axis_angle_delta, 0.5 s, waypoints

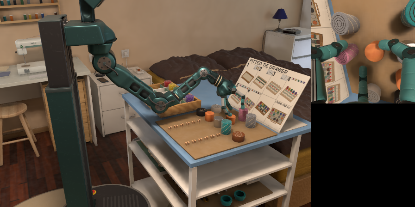R 704 -45 88, 38 -17 -91, -83 36 -42, 67, tips 0 -41 152, 36 21 152, -36 21 152. Base. Camera 134 -1371 724, 12 91 -39, 99 -14 -3

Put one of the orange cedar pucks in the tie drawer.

position: -0.1 -0.2 -2.6; rotation: -0.66 -0.75 0.04 0.1; gripper: 6.7; thumb: 0.0 0.0 0.0; index: 0.0 0.0 0.0; middle: 0.0 0.0 0.0
base: 0.0 0.0 0.0
